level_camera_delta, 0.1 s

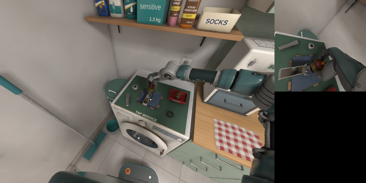R 101 456 455, 0 100 1, -46 -1 89, 40, tips 15 20 124, 24 75 125, 6 74 125, -10 43 56, -22 42 51. Base. Head 12 48. Camera 602, 0 75 66, 100 0 0

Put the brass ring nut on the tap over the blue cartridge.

R500501500500500500485t502524494i498487498m500487496r500500500l500500500 B500500500
